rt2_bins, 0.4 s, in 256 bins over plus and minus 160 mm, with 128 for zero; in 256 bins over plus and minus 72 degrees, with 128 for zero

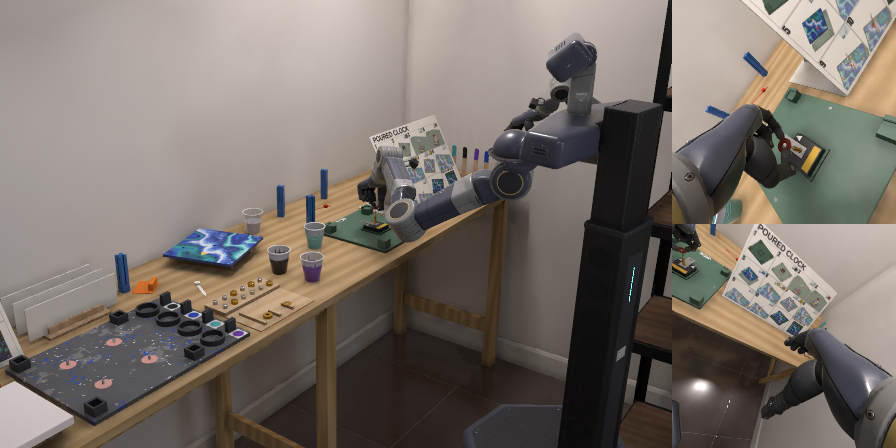R 372 -278 262, 0 0 -100, 100 0 0, 96, tips 15 -12 123, 21 106 124, 4 106 125, -13 107 122, -28 104 102. L 632 125 80, 0 0 -100, -94 34 0, 9, tips 18 -30 106, 18 -63 108, 6 -44 64, -10 -42 57, -22 -41 52. Base. Camera -948 1821 934, 67 -65 -36, -69 -72 0

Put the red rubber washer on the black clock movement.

0 128 128 128 128 128 128 0 128 128 128 128 128 128 128 128 128 128 128 128 128 128 128 130 127 122 128 128 128 255 128 128 128 128 128 128 128 128 128 128 128 128 128 128 128 128 128 128
